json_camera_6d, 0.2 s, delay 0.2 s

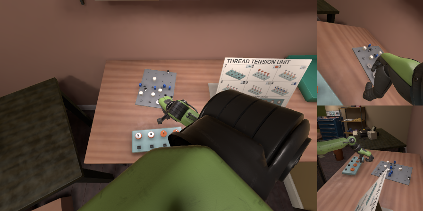R 30 31 786, 2 46 89, -38 -82 44, 23, tips 16 20 106, 17 73 108, 6 43 74, -10 40 66. Base. Head -40 62. Camera 785, 0 -47 -88
{"arm": {"position": [0.030, 0.031, 0.786], "rotation": [-0.927, 0.342, -0.157, -0.376, -0.818, 0.435], "gripper": 0.023, "thumb": [0.016, 0.020, 0.106], "index": [0.017, 0.073, 0.108], "middle": [0.006, 0.043, 0.074], "ring": [-0.010, 0.040, 0.066]}, "base": [0.000, 0.000, 0.000], "head": [-0.698, 1.082]}

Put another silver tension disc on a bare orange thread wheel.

{"arm": {"position": [0.015, -0.013, 0.835], "rotation": [-0.966, 0.230, -0.120, -0.259, -0.854, 0.451], "gripper": 0.024, "thumb": [0.016, 0.020, 0.106], "index": [0.017, 0.073, 0.108], "middle": [0.006, 0.043, 0.074], "ring": [-0.010, 0.040, 0.066]}, "base": [0.000, 0.000, 0.000], "head": [-0.697, 1.082]}
